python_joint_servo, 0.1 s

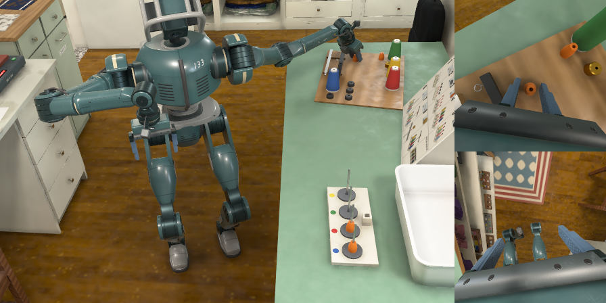R joints 110 41 -89 111 -70 98 -108, 392 -140 209, 0 0 -100, 0 -100 0, 110. L joints 125 141 -72 52 -144 72 12, -235 830 27, -18 47 -86, 94 35 0, 39. Torso joints 309. Base. Camera 1620 -140 1168, -76 14 -63, 23 97 -7
right.servo_j([1.922, 0.710, -1.545, 1.940, -1.228, 1.708, -1.884])
right.gripper.move(0.110)
left.servo_j([2.177, 2.454, -1.249, 0.906, -2.507, 1.256, 0.210])
left.gripper.move(0.039)
torso.move(0.309)
base.move(0.000, 0.000, 0.000)

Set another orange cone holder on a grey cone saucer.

left.servo_j([2.177, 2.454, -1.250, 0.905, -2.507, 1.255, 0.211])
left.gripper.move(0.001)
